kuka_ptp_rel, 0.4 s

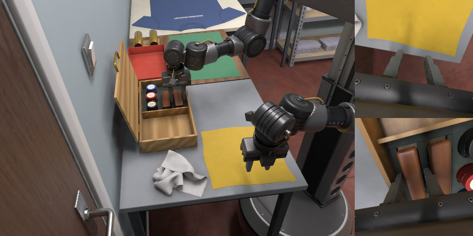R joints 9 5 3 89 32 -100 -104, 460 -355 841, 0 0 -100, 93 -36 0, 40. L joints 11 -3 -22 97 33 -112 -121, 444 122 897, -7 -16 -98, -92 39 0, 43. Torso joints 914. Camera 852 500 1553, -31 -69 -66, -89 46 -6

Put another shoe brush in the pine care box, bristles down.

R: PTP_REL {A1 -0.89, A2 1.26, A3 -1.47, A4 4.34, A5 0.47, A6 -2.03, A7 1.76}
R: GRIP(39.9)
L: PTP_REL {A1 -0.89, A2 -0.01, A3 -1.13, A4 -1.25, A5 -0.22, A6 2.91, A7 0.63}
L: GRIP(39.8)
